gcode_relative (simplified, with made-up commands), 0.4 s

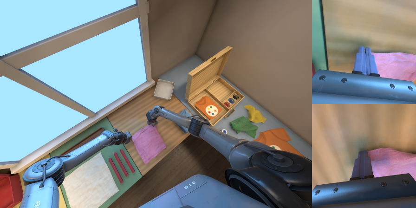R 427 -87 14, 0 0 -100, -97 -22 0, 0. L 391 143 25, 5 -20 -98, 23 -95 21, 2. Base. Head -25 67. Camera 213 -24 965, 36 -17 -92, -42 -91 0

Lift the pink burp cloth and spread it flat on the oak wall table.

T1 G91 G1 X0.7 Y0.5 Z-0.1 A0.0 B0.0 C0.0 S0.3
T2 G91 G1 X0.6 Y0.3 Z-1.3 A-0.8 B-0.3 C0.0 S0.0
